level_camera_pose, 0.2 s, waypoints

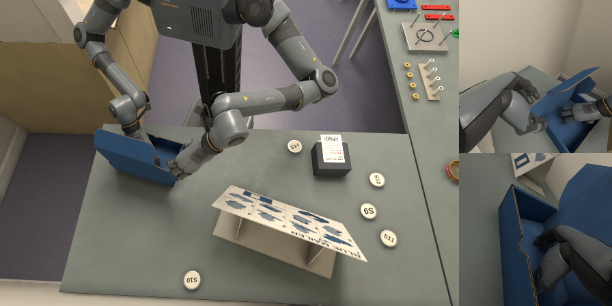R -325 1002 448, -6 100 -6, 52 -2 -85, 82, tips 15 -4 123, 28 94 125, 6 94 125, -17 95 121. L -158 755 336, -44 80 40, 58 -9 81, 42, tips 17 -18 124, 26 -76 125, 6 -76 125, -15 -76 121. Base. Camera 1020, -1 91 41, 100 1 0
R419751362494600494552498415082t500500500i500500500m500500500r500500500 L460689334456580540558491581042t500500500i500500500m500500500r500500500 B500500500

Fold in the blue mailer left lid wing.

R418754363494600494552498415067t502504501i500499500 L460691333474586545573487567042r500501500
